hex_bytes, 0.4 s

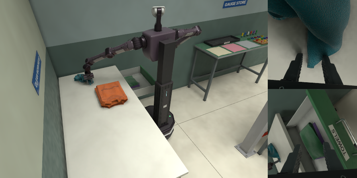R 255 973 1943, -73 67 12, 66 74 -11, 40. L -549 1101 1608, -1 100 -1, 91 1 42, 36. Base. Camera 1921, -2 60 80, 100 3 0

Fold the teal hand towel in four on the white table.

800800800800800800A3F7FD7FE81B800800800AD1800800800
